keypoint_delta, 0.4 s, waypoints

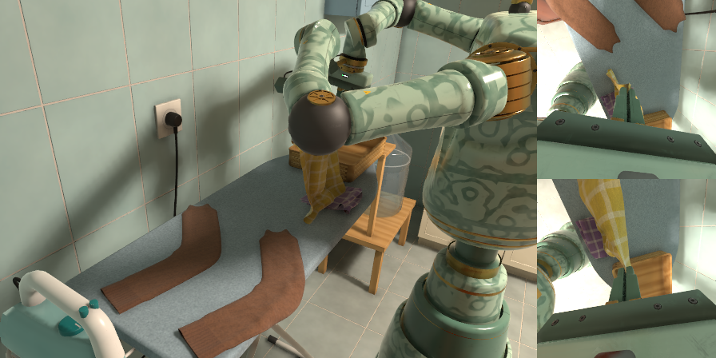R 194 315 1046, -14 99 8, -82 -17 54, 2. L 78 317 867, -11 99 10, -52 -14 85, 2. Base. Camera 1416, 1 44 90, 100 -3 0

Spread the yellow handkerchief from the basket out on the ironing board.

R449563537495500499488497504 L445562538494498504499500497 B500500500
